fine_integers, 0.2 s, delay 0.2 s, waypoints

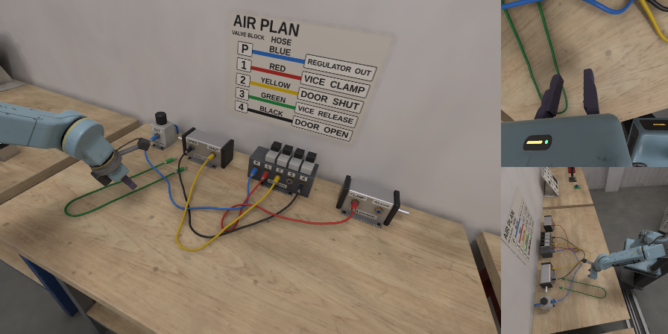R 444 403 101, 39 4 -92, 14 -99 2, 33. Base. Camera 326 -166 571, 56 57 -60, 76 -65 8
44382,40282,10106,-30604,-2292,-6298,3341,0,0,0

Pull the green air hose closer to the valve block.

36480,44669,8502,-30806,-1306,-5859,3399,9,-8,1
